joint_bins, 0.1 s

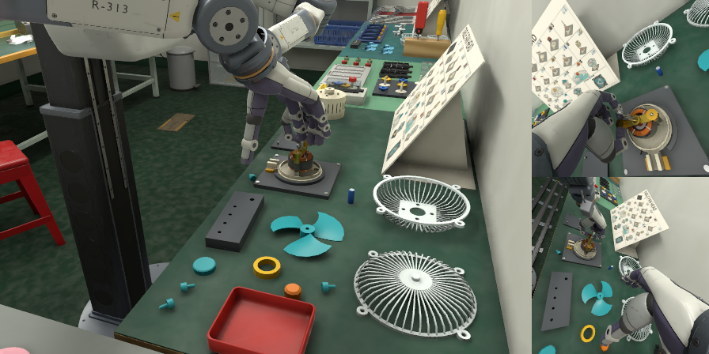R joints 108 75 -118 118 105 -44 -27, 458 -259 193, 0 -1 -100, 49 87 0, 96, tips 15 -12 123, 21 106 124, 4 106 125, -13 107 122, -28 104 102. L joints 67 22 -100 118 30 -101 113, 430 34 64, -2 1 -100, -96 -26 2, 4, tips 14 -33 106, 23 -59 108, 6 -44 74, -10 -41 66, -22 -40 59. Torso joints 729. Base. Camera 628 -820 459, -28 83 -48, 95 32 0

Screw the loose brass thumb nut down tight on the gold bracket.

128 128 128 128 128 128 128 255 128 128 128 128 128 128 128 128 128 128 128 128 128 128 128 128 128 128 128 128 128 128 0 128 128 128 128 128 128 128 128 128 128 128 128 128 128 128 128 128 128 128
